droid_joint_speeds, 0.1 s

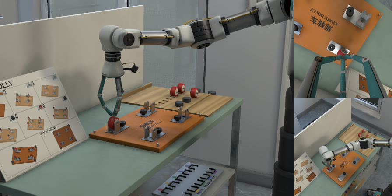R joints 68 2 -70 60 61 -95 -21, 675 45 94, 0 0 -100, 27 96 0, 3, tips 0 -8 199, 6 4 199, -7 4 199. Torso joints 469. Base. Camera 143 1662 636, 23 -93 -27, -97 -24 0

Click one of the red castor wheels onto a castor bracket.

[-0.04, -0.02, -0.02, -0.07, -0.03, 0.07, -0.03, 0.98, 0.000, 0.000, 0.000, 0.000, 0.000, 0.000, 0.000, 0.000, 0.000, 0.000, 0.000, 0.000, 0.00]
